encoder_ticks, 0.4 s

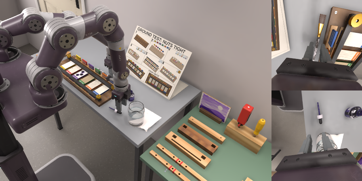R joints 11 34 40 99 2 7 65, 376 -251 924, 0 0 -100, 98 20 0, 36. L joints -19 77 16 43 0 45 107, 560 18 873, 0 0 -100, -100 3 0, 25. Torso joints 847. Base. Camera -209 -896 1828, 54 50 -68, 70 -72 2
2176,2433,2504,3174,2074,2126,2785,36,1834,2921,2226,2536,2049,2557,3265,25,847,0,0,2048

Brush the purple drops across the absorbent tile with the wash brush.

2176,2434,2503,3173,2074,2127,2785,36,1836,2928,2224,2532,2050,2555,3262,25,847,0,0,2048
